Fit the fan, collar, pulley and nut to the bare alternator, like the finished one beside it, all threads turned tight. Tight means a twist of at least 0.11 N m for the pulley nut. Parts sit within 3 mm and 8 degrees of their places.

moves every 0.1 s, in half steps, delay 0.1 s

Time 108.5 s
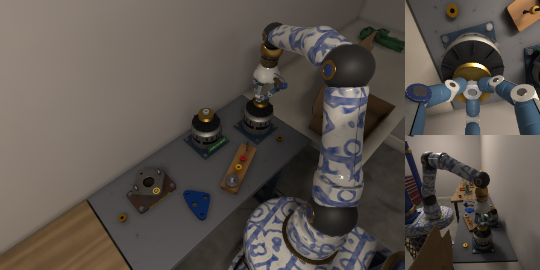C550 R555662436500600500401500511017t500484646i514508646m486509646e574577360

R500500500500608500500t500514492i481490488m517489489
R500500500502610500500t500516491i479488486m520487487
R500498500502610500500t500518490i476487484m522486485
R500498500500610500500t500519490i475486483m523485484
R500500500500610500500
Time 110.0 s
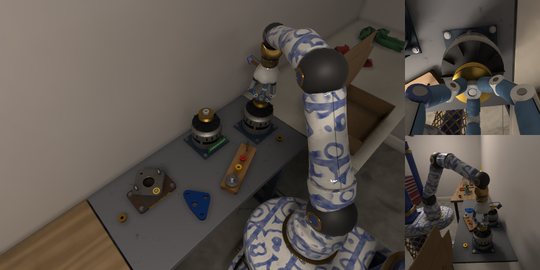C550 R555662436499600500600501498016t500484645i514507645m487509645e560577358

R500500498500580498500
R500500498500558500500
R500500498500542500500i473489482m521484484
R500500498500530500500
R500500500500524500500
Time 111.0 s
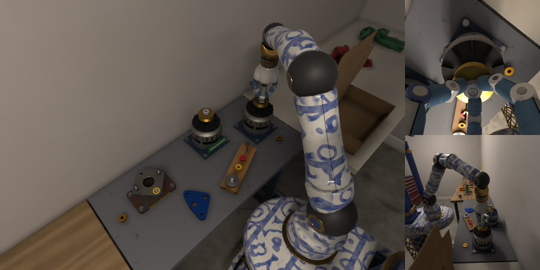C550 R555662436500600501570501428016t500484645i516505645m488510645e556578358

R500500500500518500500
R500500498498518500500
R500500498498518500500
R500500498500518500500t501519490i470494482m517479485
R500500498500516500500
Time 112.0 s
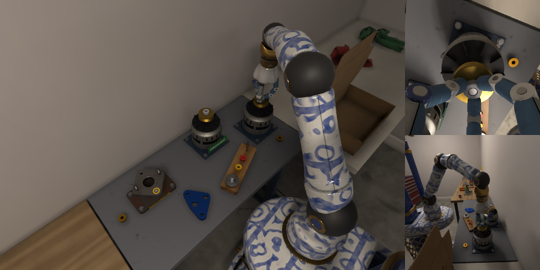C550 R555662436500600500552500414016t500484645i515505645m488510645e554579358

Rt501519489
Rt501519489m516477484
Rt501519489i468497481
Rt501519489
Rt501515493i475494486m515485489
Rt500505498i491499497m505494497
Rt500499500i500501500m499500500
Rt500499500i501501500m499500500
R500500500t500499500i501502500m498501500
Rt500498500i501502500m498501500
Rt500494500i504505500m494502500
Rt500492500i505507500m493502500
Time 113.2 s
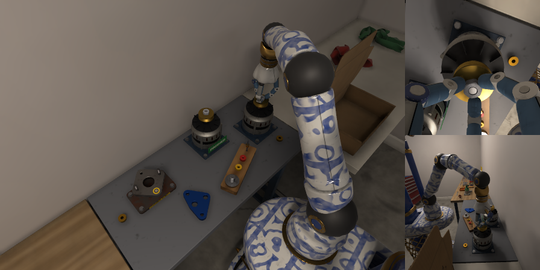C550 R555662436500600500550500414023t500481646i519506646m485511645e554579358

Rt500492501i505507501m494501501
Rt500493501i502504501
Rm498500501
R500500500t500499501
R500498500t500505498i495497498m505497498
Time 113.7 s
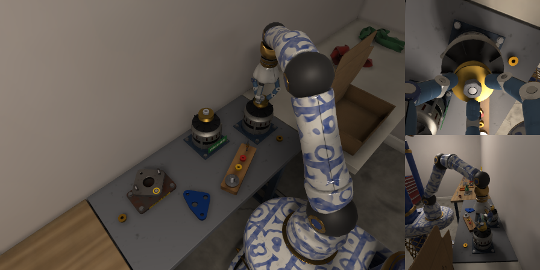C550 R555662436500600500550500414037t500471647i522513646m479513646e554579358

Rt500512496i487493495m512493495
R500492500t500513495i485491493m515491493
R500466500t500506498i493496497m507496497
R502438496t500496502i503502501m496502501
R518424479t500487504i514508505m485508505
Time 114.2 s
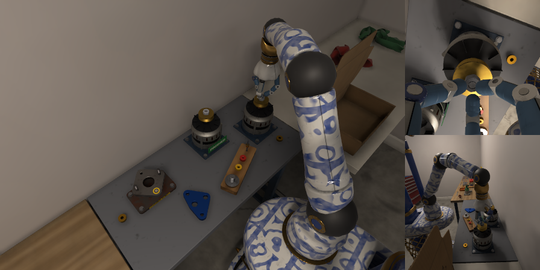C550 R555657436500600500550500414012t500483643i511506642m490506641e554578357

R533420464t500492504i511506505m488507505
R540436457t500491502i511506503m488507503
R535456461i506504501m493504501
R520478477
R507492492
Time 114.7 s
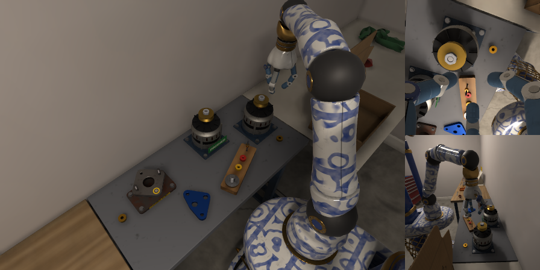C550 R563641427500600500550501414046t500469647i527515647m473516647e561571347

hold
R500500500
hold
hold
hold
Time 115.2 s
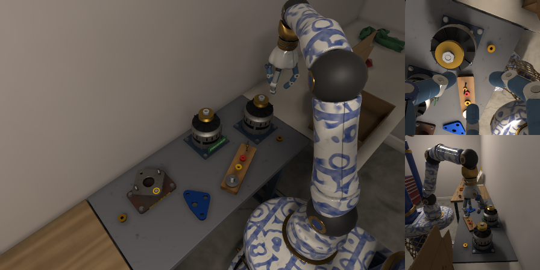C550 R563641427500600500550500414048t500468647i528516647m472516647e561571346

hold
hold
hold
hold
hold
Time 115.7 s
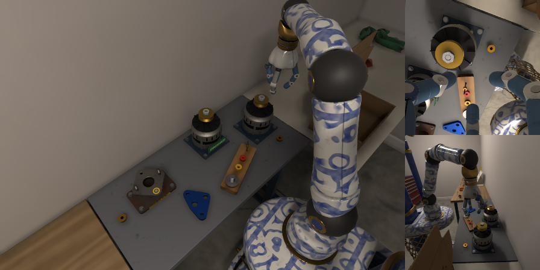C550 R563641427500600500550500414048t500468647i528516647m472516647e561571346

done
